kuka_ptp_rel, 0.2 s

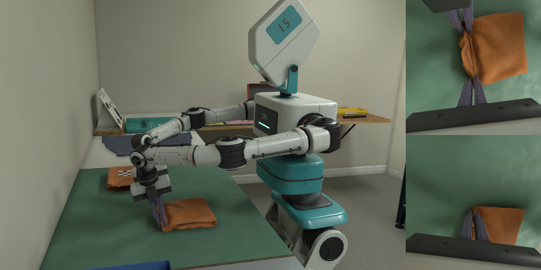R joints 83 7 -93 47 -81 90 -47, 537 -64 825, -23 6 -97, -97 5 23, 8. L joints 84 6 -95 43 100 -91 -56, 545 80 824, -23 -4 -97, -97 6 23, 6. Torso joints 331. Base. Camera 654 1150 1416, -22 -94 -25, -97 23 1

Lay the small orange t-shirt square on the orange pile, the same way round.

R: PTP_REL {A1 1.34, A2 1.70, A3 0.31, A4 4.05, A5 -0.02, A6 0.33, A7 2.33}
R: GRIP(6.4)
L: PTP_REL {A1 1.25, A2 2.20, A3 0.67, A4 4.56, A5 -0.14, A6 -0.12, A7 2.35}
L: GRIP(6.8)
